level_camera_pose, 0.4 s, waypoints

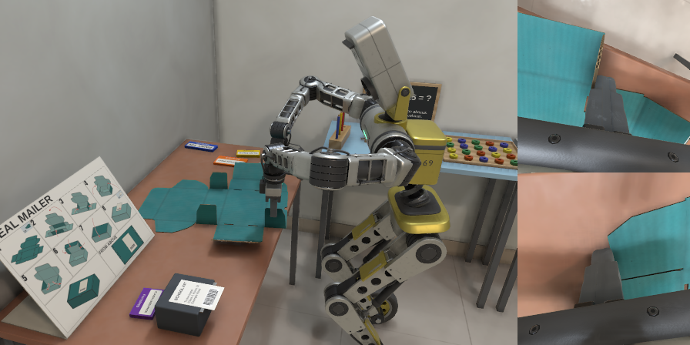R 79 793 1447, 0 100 1, -9 1 -100, 0. L 49 740 1123, 0 100 -1, -9 -1 -100, 0. Base. Camera 1565, 0 47 88, 100 0 0
R520698612500600501491501400000 L512685531500600499491499400000 B500500500

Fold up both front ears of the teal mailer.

R520699611500600500491500400000 L513695540500600500491500400000
